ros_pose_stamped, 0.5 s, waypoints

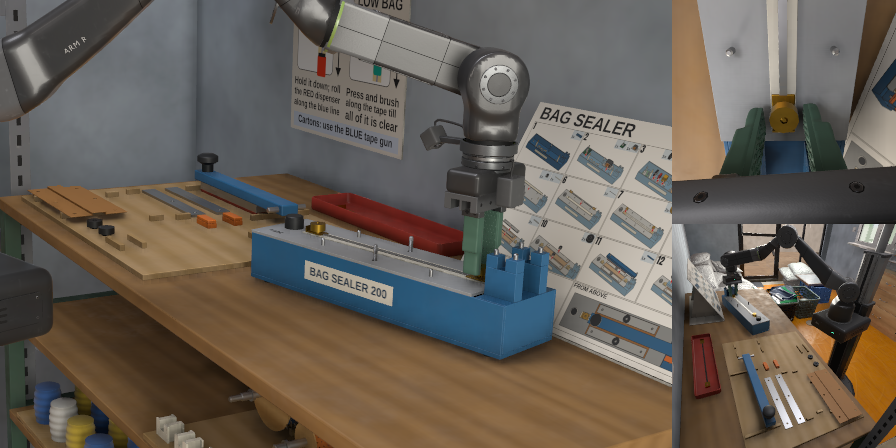R 507 -541 98, 0 0 -100, 100 4 0, 28. Base. Camera -607 -1275 461, 73 64 -24, 67 -75 4
pose: {position: {x: 0.5072, y: -0.5406, z: 0.0977}, orientation: {x: 0.693, y: 0.721, z: 0.000, w: 0.001}}
gripper: {position: 0.0284}
base: {forward: 0.0000, left: 0.0000, turn_left: 0.000}

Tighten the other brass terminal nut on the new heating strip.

pose: {position: {x: 0.5070, y: -0.5404, z: 0.0979}, orientation: {x: 0.207, y: 0.978, z: 0.001, w: 0.000}}
base: {forward: 0.0001, left: 0.0000, turn_left: 0.000}
